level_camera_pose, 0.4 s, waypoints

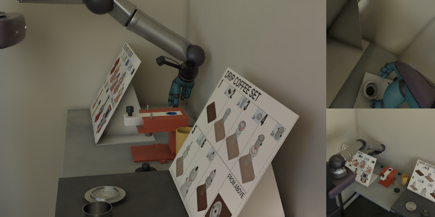R 31 488 1724, -21 98 -2, -7 0 100, 62, tips 15 8 124, 24 85 125, 7 85 125, -10 40 66, -21 39 60. Base. Camera 509, 0 28 96, 100 1 0
R508622681479598498493500600062t500500500i500500500m500500500r500500500l500500500 B500500500

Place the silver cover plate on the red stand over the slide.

R506632680479598498493500600062
